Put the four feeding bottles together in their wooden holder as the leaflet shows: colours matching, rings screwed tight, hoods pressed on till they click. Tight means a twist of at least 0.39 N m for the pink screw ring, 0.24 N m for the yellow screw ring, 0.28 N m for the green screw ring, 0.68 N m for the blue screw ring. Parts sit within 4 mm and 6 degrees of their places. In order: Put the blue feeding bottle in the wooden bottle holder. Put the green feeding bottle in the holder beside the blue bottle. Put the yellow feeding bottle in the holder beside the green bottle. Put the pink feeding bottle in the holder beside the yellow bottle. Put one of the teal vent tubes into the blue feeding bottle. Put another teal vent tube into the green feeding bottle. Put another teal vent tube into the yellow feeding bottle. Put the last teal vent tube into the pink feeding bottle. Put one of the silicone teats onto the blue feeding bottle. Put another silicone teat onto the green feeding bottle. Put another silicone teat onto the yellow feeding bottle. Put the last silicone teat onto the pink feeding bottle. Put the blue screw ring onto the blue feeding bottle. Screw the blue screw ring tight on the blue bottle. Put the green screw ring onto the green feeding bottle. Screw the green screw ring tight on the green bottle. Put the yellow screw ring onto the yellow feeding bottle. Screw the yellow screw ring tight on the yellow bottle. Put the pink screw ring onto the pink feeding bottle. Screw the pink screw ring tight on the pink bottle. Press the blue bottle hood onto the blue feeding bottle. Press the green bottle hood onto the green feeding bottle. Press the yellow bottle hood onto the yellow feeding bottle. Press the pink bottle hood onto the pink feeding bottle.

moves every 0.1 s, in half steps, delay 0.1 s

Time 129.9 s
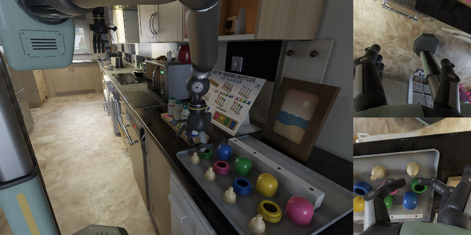C522 R514586394500600500457500591024t500478629i523603629m500520631r477603629e506472333 L393507520499600500564501423126t500576645i523426647m500426647r477426647e321429529

R499498503
R497498503
hold
hold
hold
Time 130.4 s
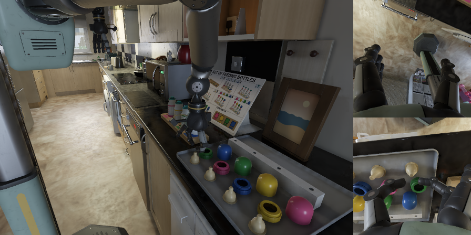C522 R513586395500600500457500590024t500478629i523603629m500520631r477603629e507472334 L393507520499600500564501423126t500576645i523426647m500426647r477426647e321429529

R497516499
R497534497
R499534496499498498500
R499526498
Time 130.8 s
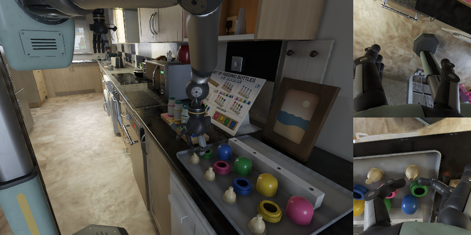C522 R513592394500600500457500590024t500478629i523603629m500520631r477603629e507475336 L393507520499600500564501423126t500576645i523426647m500426647r477426647e321429529

hold
R497502499
hold
hold
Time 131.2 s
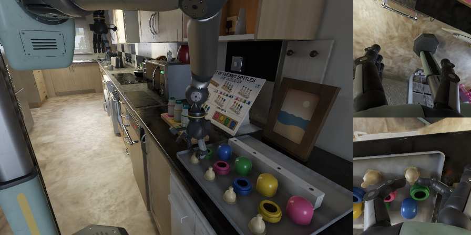C522 R513594394501600500457500590024t500478629i523603629m500520631r477603629e508475336 L393507520499600500564501423126t500576645i523426647m500426647r477426647e321429529

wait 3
Rt500503500m500497500
R497500499500502500500t500505500m500495500
Rm500495500
R498498501500500500500t500504500m500495500
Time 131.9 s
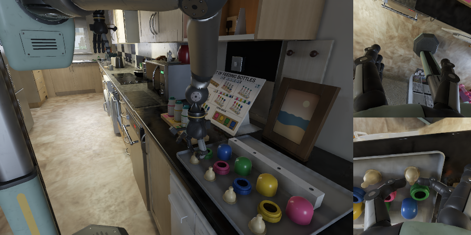C522 R513594394500600500458500591018t500481629i523603629m500517631r477603629e508475336 L393507520499600500564501423126t500576645i523426647m500426647r477426647e321429529

Rt500503500m500495500
Rt500503500m500495500
Rt500504500m500495500
Rt500499500m500499500
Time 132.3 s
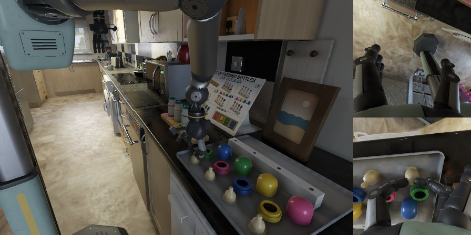C522 R513594395500600500457500590010t500484629i523603629m500511631r477603629e508475336 L393507520499600500564501423126t500576645i523426647m500426647r477426647e321429529

Rt500501499i500498502m500497498r500498502
Rt500501498i500495504m500496497r500494505
R499494498t500503498i500494505m500495497
R498472501i500494505m500496498r500494505
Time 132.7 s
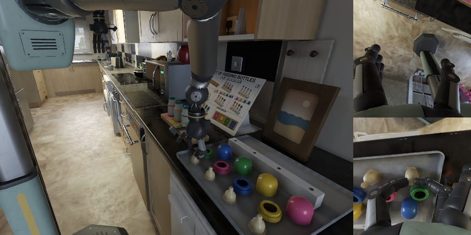C522 R514593395500600500457500590008t500484629i523599632m500510630r477598633e508475336 L393507520499600500564501423126t500576645i523426647m500426647r477426647e321429529

R498446507i500494505r500494505
R499420523i500493505r500494505
R500406540i500494504
R502408558r500499500
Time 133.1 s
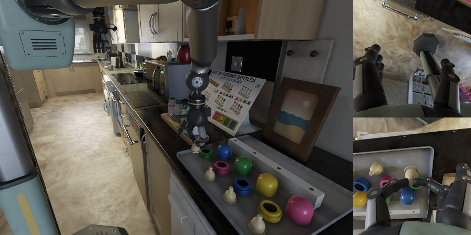C522 R514578399501600500457500590008t500485629i523591638m500510630r477593638e507470335 L393507520499600500564501423126t500576645i523426647m500426647r477426647e321429529

R502414573501500502500i500496503r500501499
R503424583
R505430589e518462582
R505436595i500500499e514450596
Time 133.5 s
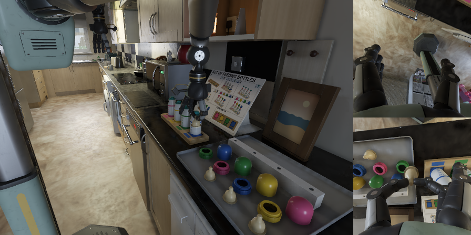C522 R515561416500600500457500590008t500485628i523588640m500510630r477590639e511463348 L393507520499600500564501423126t500576645i523426647m500426647r477426647e321429529

R504444597e508450598
R503458589i500500499e502464592
R505468580i500499501e499480582
R503488556
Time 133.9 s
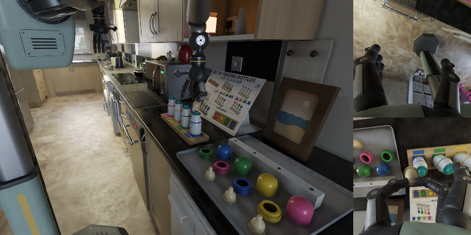C522 R517551436500600500457501590008t500485628i523588640m500510630r477590639e512454367 L393507520499600500564501423126t500576645i523426647m500426647r477426647e321429529

R501500537
R500504515
hold
hold
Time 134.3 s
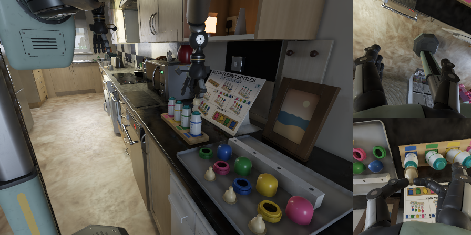C522 R517552441500600500457500590008t500485628i523587641m500510630r477590639e512455372 L393507520499600500564501423126t500576645i523426647m500426647r477426647e321429529

hold
hold
hold
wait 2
R499500496
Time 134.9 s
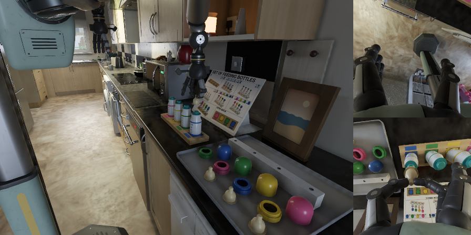C522 R517552441500600500457500590008t500485628i523587641m500510630r477590639e512455372 L393507520499600500564501423126t500576645i523426647m500426647r477426647e321429529

hold
R499498496
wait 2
R499514498502500499500
R499530498
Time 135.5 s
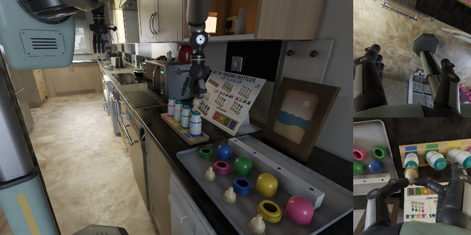C522 R517553441501600500457500590008t500485628i523587641m500510630r477590639e512456372 L393507520499600500564501423126t500576645i523426647m500426647r477426647e321429529

R499534496502500499500
R499526496
R499514498502500499500
hold
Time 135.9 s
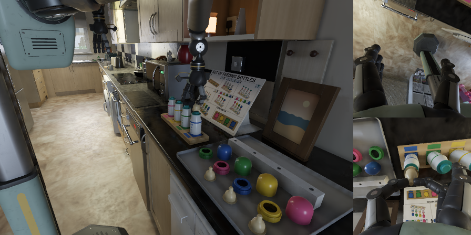C522 R518559441501600501457499590008t500485628i523587641m500510630r477590639e513459372 L393507520499600500564501423126t500576645i523426647m500426647r477426647e321429529

hold
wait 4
R499500496
R497502497
R497506497499500498500
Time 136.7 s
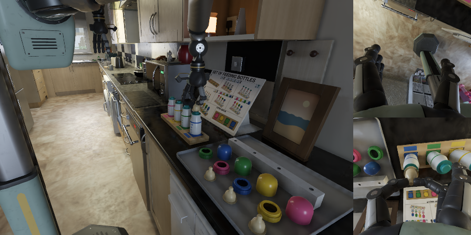C522 R517559441501600502457499590008t500485628i523587641m500510630r477590639e513459372 L393507520499600500564501423126t500576645i523426647m500426647r477426647e321429529

R499508498
R499510498
R499510498
R499510498
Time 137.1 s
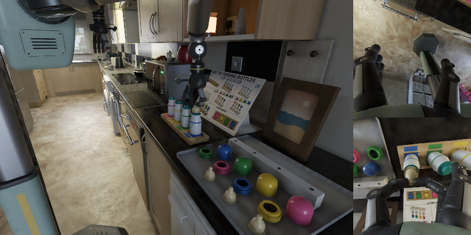C522 R517561441501600501457499590007t500485628i523587641m500510630r477590639e513460372 L393507520499600500564501423126t500576645i523426647m500426647r477426647e321429529

R499512496
R499510498
R499508498
R497506497
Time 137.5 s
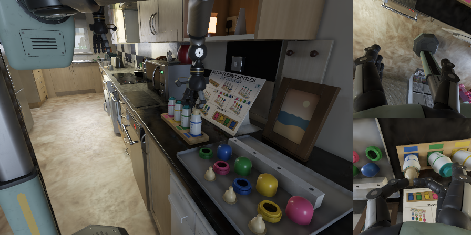C522 R518563441502600501457499590007t500485628i523587641m500510630r477590639e513461373 L393507520499600500564501423126t500576645i523426647m500426647r477426647e321429529

hold
hold
R499504498
hold
R499500496t500501500m500499500r500501499
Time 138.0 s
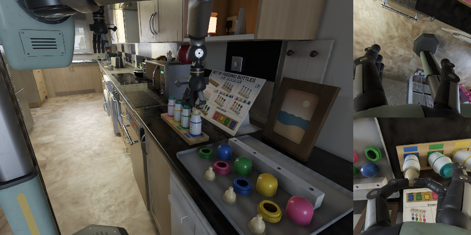C522 R517564441502600501457499590007t500485628i523587641m500510629r477590639e513462373 L393507520499600500564501423126t500576645i523426647m500426647r477426647e321429529

R499498496t500499500m500500501r500501500
R499498498m500501500
R497498499t500499500r500502499
Rt500499500m500501500
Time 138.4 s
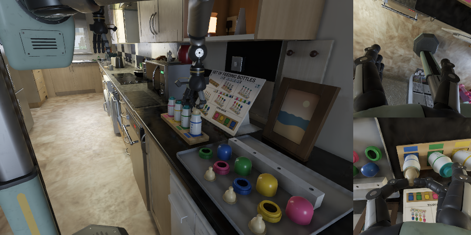C522 R517563441501600501457499590010t500484628i523586641m500511629r477590639e513461373 L393507520499600500564501423126t500576645i523426647m500426647r477426647e321429529

Rt500497500m500503500
R499496496t500493500i500504498m500508500r500503498
Rt500493501i500510493m500508501r500507495
R499498498t500496501i500511492r500508494
Rt500499501r500508493
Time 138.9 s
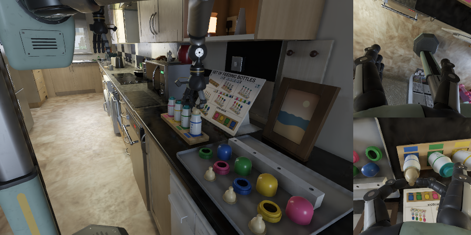C522 R517563441501600501457499590022t500478628i523592637m500518630r477595636e513461372 L393507520499600500564501423126t500576645i523426647m500426647r477426647e321429529

R497498499i500507494r500504496
R497484499i500505496r500504496
R496466495i500504497
R490464476i500502498r500508493e499478477
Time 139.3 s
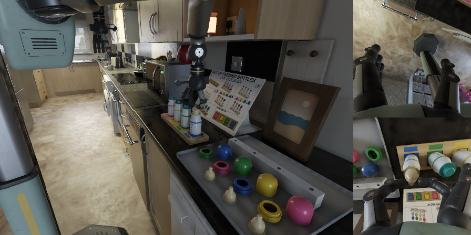C522 R517561441501600502457499590024t500478629i523601630m500519630r477597634e513460372 L393507520499600500564501423126t500576645i523426647m500426647r477426647e321429529

R482474449e500482454
R479494421r500504496e500498429
R483508400i500504497r500501499e496508415
R492520389499500503500i500504496
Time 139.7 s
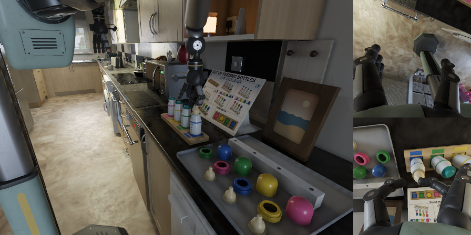C522 R514557429502600501457499590024t500478629i523599633m500519630r477602629e512458356 L393507520500600500564500423126t500576645i523426647m500426647r477426647e321429529

R501526391
R508530393i500501499
R513534395
R518538398498500501500
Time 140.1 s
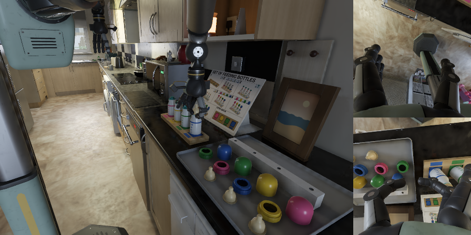C522 R514563405501600501457499590024t500478629i523603629m500519630r477602629e507463334 L393507520499600500564501423126t500576645i523426647m500426647r477426647e321429529

R521540401
R526546404498500501500
R528552405
R527554420
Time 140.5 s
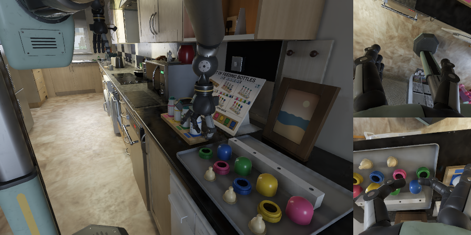C522 R519573384500600501457499590024t500478629i523603629m500519630r477602629e499469319 L393507520499600500564501423126t500576645i523426647m500426647r477426647e321429529

R523556434497500499500
R516546459e494518494
R508536480e501514502
R502520493e501510504
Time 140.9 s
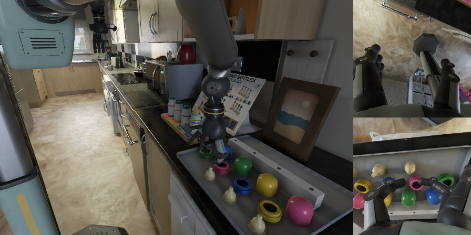C522 R524585372500600500457500590024t500478629i523603629m500519630r477602629e497473317 L393507520499600500564501423126t500576645i523426647m500426647r477426647e321429529

hold
hold
hold
R497498499
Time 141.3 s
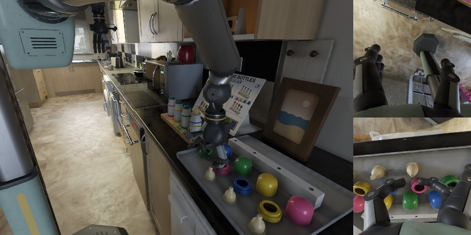C522 R524586372500600500457500590024t500478629i523603629m500519630r477602629e497473317 L393507520499600500564501423126t500576645i523426647m500426647r477426647e321429529

hold
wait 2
R496498501
hold
R496498501
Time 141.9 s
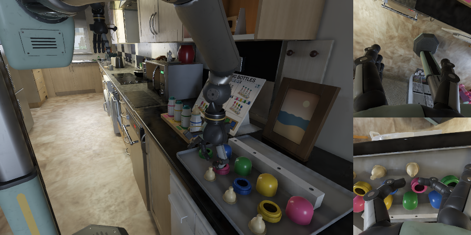C522 R524586372500600500457500590024t500478629i523603629m500519630r477602629e497473317 L393507520499600500564501423126t500576645i523426647m500426647r477426647e321429529

hold
hold
R499516498e504512505
R499532498e505520509
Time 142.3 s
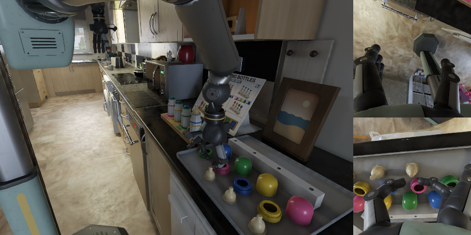C522 R524588372500600500457500590024t500478629i523603629m500519630r477602629e498474317 L393507520499600500564501423126t500576645i523426647m500426647r477426647e321429529

R499534498e508512512
R498524501
R498514501
hold
